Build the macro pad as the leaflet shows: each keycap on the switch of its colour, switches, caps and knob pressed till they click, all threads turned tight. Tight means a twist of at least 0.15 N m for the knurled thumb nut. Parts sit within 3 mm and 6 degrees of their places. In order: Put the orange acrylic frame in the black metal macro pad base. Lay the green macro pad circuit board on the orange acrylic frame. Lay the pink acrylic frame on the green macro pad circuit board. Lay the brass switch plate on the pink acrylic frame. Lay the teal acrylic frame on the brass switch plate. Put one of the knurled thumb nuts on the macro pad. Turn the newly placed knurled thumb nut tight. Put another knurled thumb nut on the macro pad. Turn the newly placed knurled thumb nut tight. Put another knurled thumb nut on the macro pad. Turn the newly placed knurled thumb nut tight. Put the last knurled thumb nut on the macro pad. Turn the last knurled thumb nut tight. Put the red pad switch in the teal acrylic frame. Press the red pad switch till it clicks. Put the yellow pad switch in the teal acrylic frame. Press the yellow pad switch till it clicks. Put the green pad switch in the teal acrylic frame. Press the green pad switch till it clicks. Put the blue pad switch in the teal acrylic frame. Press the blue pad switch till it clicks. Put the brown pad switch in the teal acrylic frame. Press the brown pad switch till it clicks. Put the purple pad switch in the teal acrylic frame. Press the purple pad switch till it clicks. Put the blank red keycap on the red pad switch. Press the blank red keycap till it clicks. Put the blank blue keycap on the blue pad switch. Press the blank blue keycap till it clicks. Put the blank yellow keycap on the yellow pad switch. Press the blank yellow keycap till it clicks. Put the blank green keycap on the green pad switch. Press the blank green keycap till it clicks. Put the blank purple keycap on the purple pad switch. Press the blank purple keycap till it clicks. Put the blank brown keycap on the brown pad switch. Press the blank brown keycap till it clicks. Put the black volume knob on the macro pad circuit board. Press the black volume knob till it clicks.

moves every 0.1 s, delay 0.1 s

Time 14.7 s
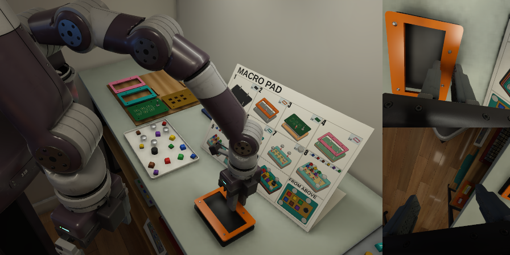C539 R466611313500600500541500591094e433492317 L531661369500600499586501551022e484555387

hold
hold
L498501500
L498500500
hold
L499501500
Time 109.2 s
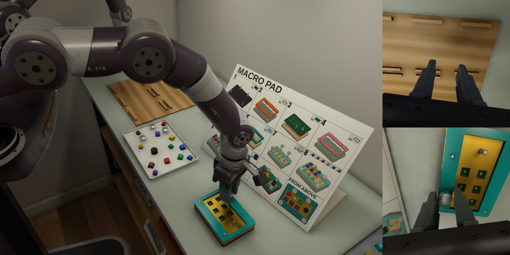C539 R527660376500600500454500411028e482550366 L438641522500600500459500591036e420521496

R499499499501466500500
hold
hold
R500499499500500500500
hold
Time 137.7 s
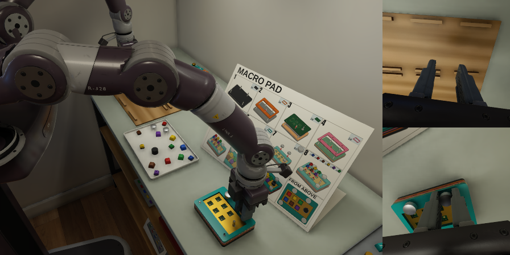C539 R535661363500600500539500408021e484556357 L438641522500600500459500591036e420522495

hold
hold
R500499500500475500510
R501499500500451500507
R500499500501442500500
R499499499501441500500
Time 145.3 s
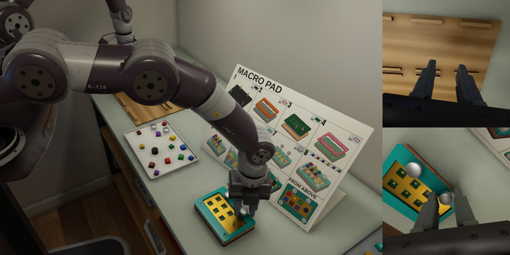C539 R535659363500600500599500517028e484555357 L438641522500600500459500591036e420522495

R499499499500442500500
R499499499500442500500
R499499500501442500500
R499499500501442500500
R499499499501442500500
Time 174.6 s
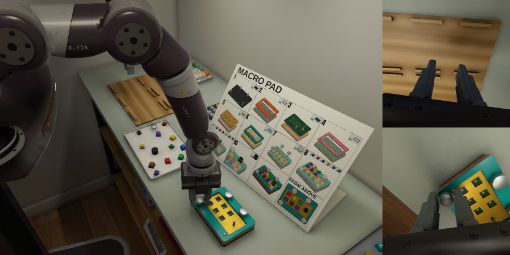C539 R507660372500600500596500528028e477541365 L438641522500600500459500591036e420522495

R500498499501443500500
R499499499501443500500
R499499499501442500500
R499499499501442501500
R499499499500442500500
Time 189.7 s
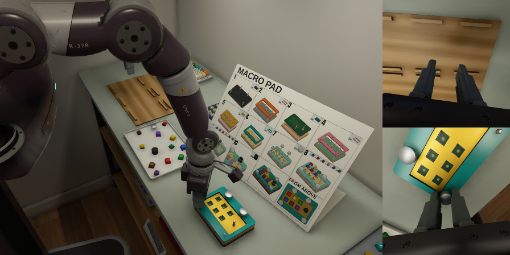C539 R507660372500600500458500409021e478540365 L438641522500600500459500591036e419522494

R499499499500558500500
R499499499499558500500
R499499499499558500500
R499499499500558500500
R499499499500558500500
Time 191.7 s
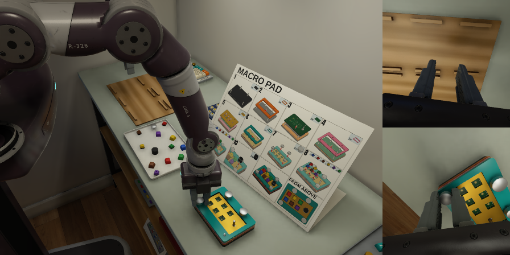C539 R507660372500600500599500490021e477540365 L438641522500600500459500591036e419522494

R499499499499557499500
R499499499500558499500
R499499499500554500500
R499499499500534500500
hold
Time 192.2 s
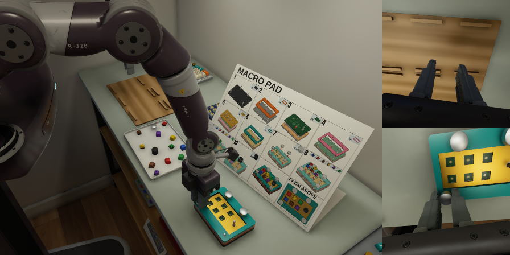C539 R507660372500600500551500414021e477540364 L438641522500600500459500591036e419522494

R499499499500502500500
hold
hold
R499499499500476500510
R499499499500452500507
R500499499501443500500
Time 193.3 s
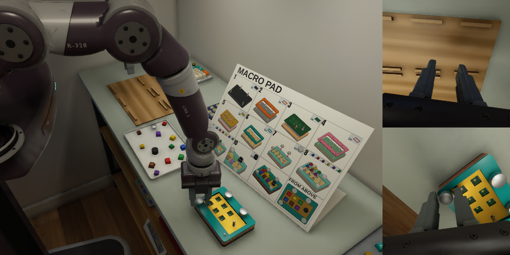C539 R507660371500600500596500526028e477540365 L438641522500600500459500591036e419522494

R499499499501443500500
R500499499501443500500
R499499499500443500500
R499499499500444500500
R499499499500443500500
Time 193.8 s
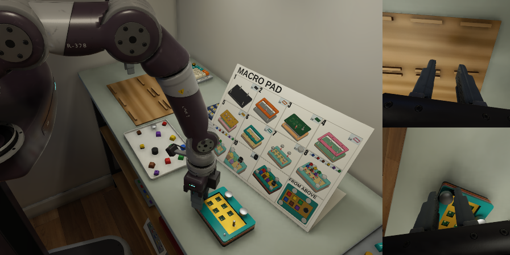C539 R507660371500600500523500597028e477540364 L438641522500600500459500591036e419522494

R499500499501443500500
R499500499501443501500
R500499499500443500500
R500499499500443500500
R499499499500443500500
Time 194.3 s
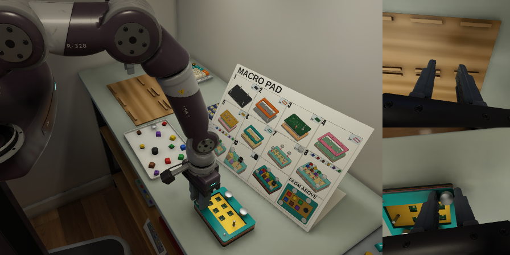C539 R507660371500600500425500566028e477540364 L438641522500600500459500591036e419522494

R499499499501443500500
R499499499501444500500
R499500499501443500500
R499500499500443500500
R499499499500443500500
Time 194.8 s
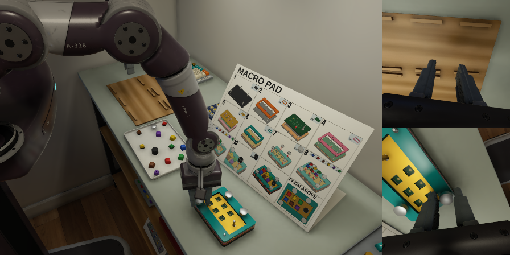C539 R507660371500600500406500465028e477540364 L438641522500600500459500591036e419522494

R500499499501443500500
R500499499501443500500
R499499499501447500500
R499499499501467500500
hold
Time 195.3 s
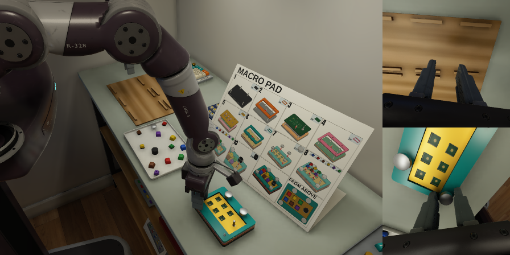C539 R507660371500600500479500402028e477540364 L438641522500600500459500591036e419522494

hold
hold
R499500500499524499486
R499500500499548499500
R499499500500556500500
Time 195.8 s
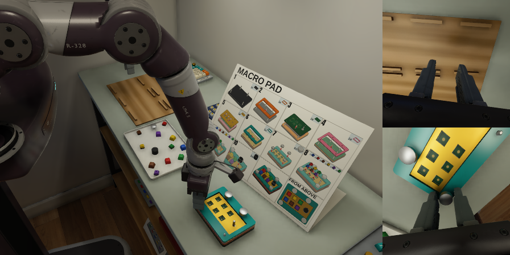C539 R507660371500600500460500408021e477540365 L438641522500600500459500591036e419522494

R499499499500557500500
R499499499500557500500
R499499499500557500500
R499499500499557500504
R499499500499557500500
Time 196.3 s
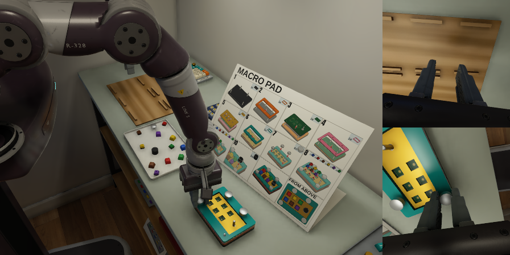C539 R507660371500600500400500491021e477540364 L438641522500600500459500591036e419522494

R499499500500557500500
R499499500500557500500
R499499499500557500500
R500499499500557499500
R500499499499557499500
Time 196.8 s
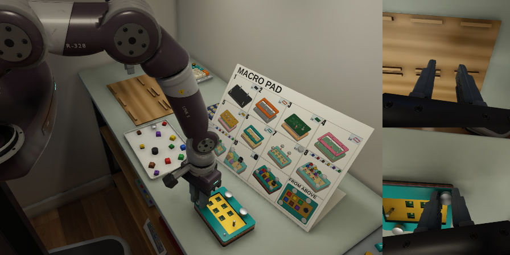C539 R507660371500600500445500584021e477540364 L438641522500600500459500591036e419522494

R500499499499557500500
R500499499500557500500
R500499499500558500500
R500499499500557499500
R499499499499557499500
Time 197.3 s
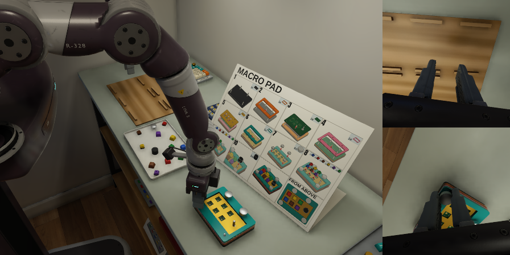C539 R507660371500600500547500588021e477541364 L438641522500600500459500591036e419522494

R498499500499558500500
R499499500500558500500
R499499500500558500500
R499499499500558500500
R499500499499558500500
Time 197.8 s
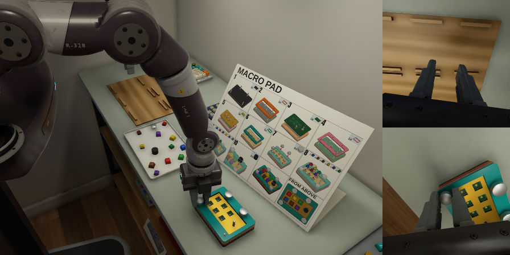C539 R507660372500600500600500500022e477541364 L438641522500600500459500591036e419522494

R499500499499558500500
R499500499500558499500
R499499499500554499500
R499499499500534500500
hold
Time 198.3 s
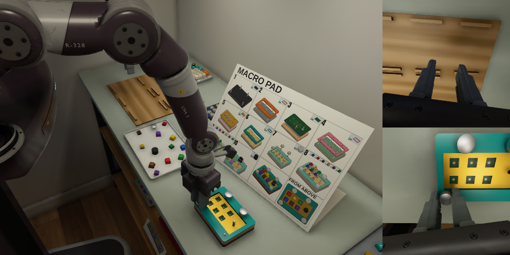C539 R507660372500600500554500416021e476541364 L438641522500600500459500591036e419522494

R499499499500502500500
hold
R499499499500501500510
R499499499500501500507
R499497500500499500500
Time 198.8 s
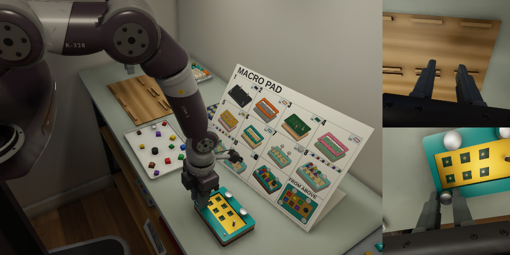C539 R507660372500600500549500413031e476540364 L438641522500600500459500591036e419522494

R498487502500491500500
R496477506500480500500
R491480517500466500500
R486490528500454500500
R484496533500448501500
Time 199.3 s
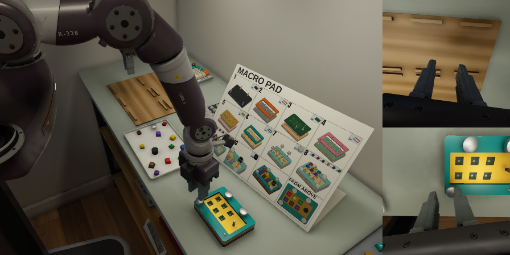C539 R504653377501600500579499438028e472534369 L438641521500600500459500591036e419522494

R484498535501447501500
R484500536501448501500
R483500535501448500500
R483499535501447500500
R483499535501447501500
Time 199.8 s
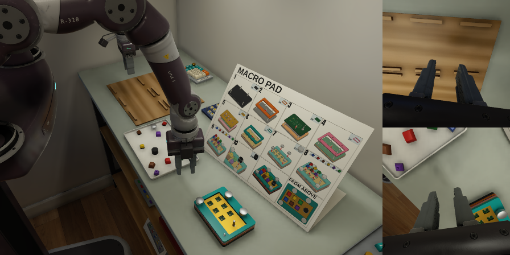C539 R495652397501600499594500533028e466533383 L438642522500600500459500591036e419522494

R483500536501448501500
R483500535501448501500
R483499535501448501500
R484499535501448500500
R483500535501448500500
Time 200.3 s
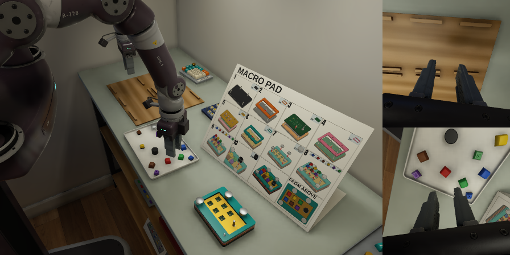C539 R486652417500600499524501597028e459535396 L438642522500600500459500591036e419522494

R484499535501448501500
R483499535501448501500
R483500535501447501500
R483500535500447501500
R484499535501447500500
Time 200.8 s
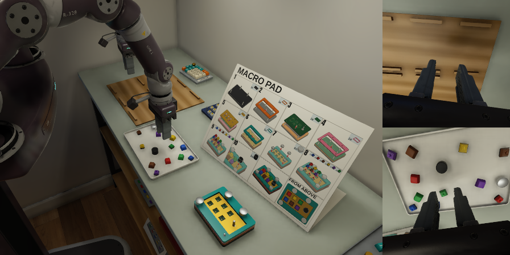C539 R477653437500600499431500573028e451540406 L438641522500600500459500591036e419522494

R483499535501447500500
R483500535501448501500
R485506531501448501500
R488513526501450500500
R491518518501460500500
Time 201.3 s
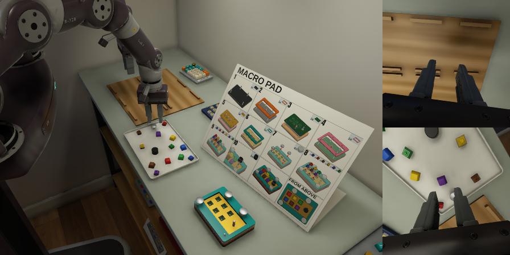C539 R469655456500600500402500482028e444549415 L438641522500600500459500591036e419522494

R495520509501474500500
R498513502501487500500
hold
hold
hold
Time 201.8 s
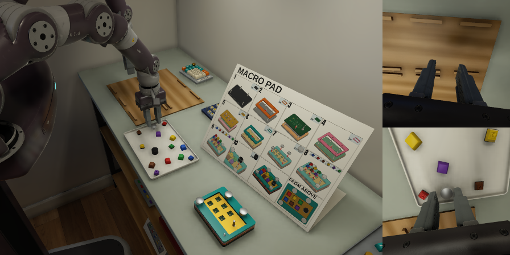C539 R467661460500600500413500450028e443555416 L438641522500600500459500591036e419522494

hold
R500504499500500500503
R500509498
R500510498e502508504 Le500501500
R499509498
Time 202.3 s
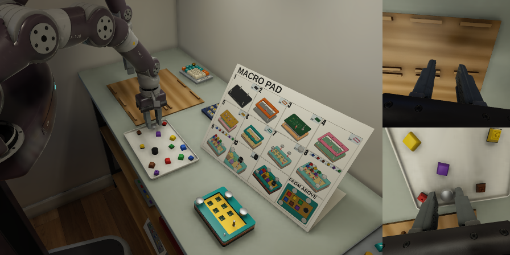C539 R467664460500600500413500450031e444557417 L438642522500600500459500591036e419522494

R499508498
R499506499
hold
hold
hold
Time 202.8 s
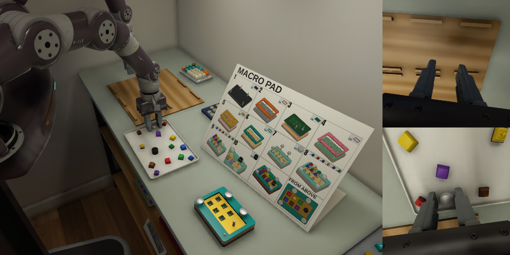C539 R467667460500600500413500450031e444559417 L438641522500600500459500591036e419522494

R499500499500500500486
hold
R499499498
R499497498
R500486497
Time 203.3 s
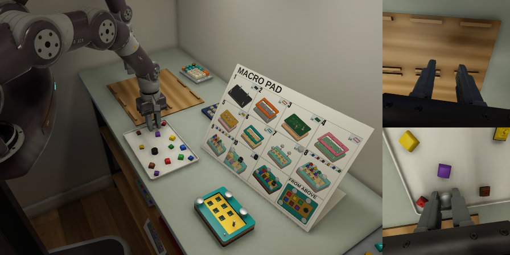C539 R467667460500600500413500450021e444559417 L438642522500600500459500591036e419522494

R502474493500498500500
R508467481500494500500
R514467468499492501500
R519478457499491501500
R523491449499490500500
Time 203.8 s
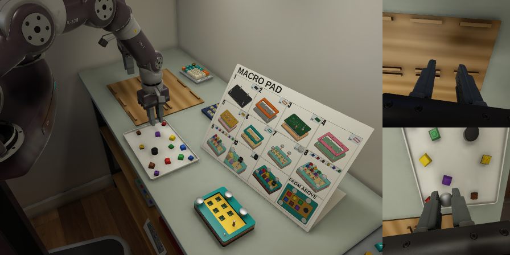C539 R473653448500600500419500441021e448541411 L438641522500600500459500591036e419522494

R524498446500490500500
R524499445500491500500
R524499446499491500500
R524499446499490500500
R524499446499490500500
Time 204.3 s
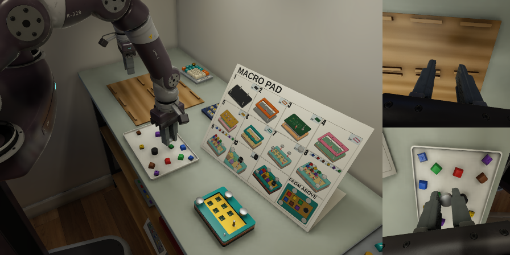C539 R487652419500600501431500428021e461535396 L438641522500600500459500591036e419522494

R524499445499491500500
R525500446500491499500
R525500446500490499500
R524500446499490500500
R524499446499491500500
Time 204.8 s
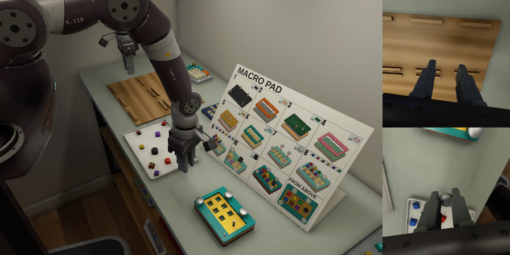C539 R501652391500600500445500416021e471533377 L438641522500600500459500591036e419522494

R524499446500491500500
R525500445500490500500
R525500445499490499500
R525499447499491499500
R524499448500491500500
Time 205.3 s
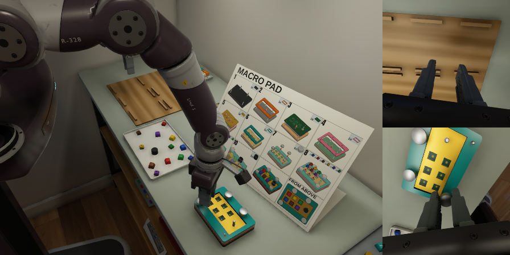C539 R514652362500600500460500408021e478536357 L438641522500600500459500591036e419523494

R522501451500491500500
R515509466499494499500
R506516483499497499500
R502511494
R500503498500499500500
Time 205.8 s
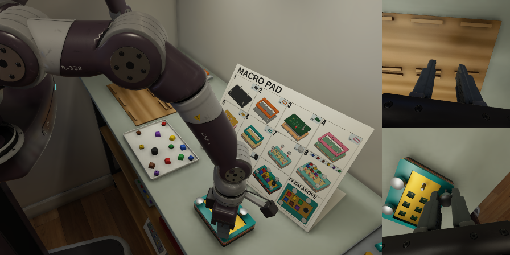C539 R521657347500600500469500405021e481543348 L438641521500600500459500591036e419522494

hold
hold
R500501500
R501503500
R500504500
